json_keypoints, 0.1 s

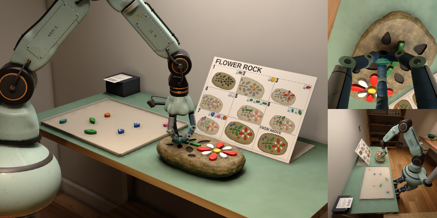R 348 -317 92, 0 0 -100, 100 6 0, 18, tips 0 -16 147, 15 9 146, -15 8 147. Base. Camera -817 -1281 753, 70 62 -35, 66 -75 0
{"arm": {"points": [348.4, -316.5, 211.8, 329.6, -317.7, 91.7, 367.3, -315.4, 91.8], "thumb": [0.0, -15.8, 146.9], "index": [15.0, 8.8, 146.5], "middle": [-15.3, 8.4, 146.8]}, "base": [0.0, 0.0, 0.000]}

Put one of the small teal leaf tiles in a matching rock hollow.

{"arm": {"points": [348.5, -316.1, 211.7, 337.0, -317.3, 91.8, 359.9, -315.9, 91.7], "thumb": [0.0, -12.3, 145.4], "index": [10.3, 7.3, 144.5], "middle": [-10.0, 4.9, 144.1]}, "base": [0.0, -0.2, 0.000]}
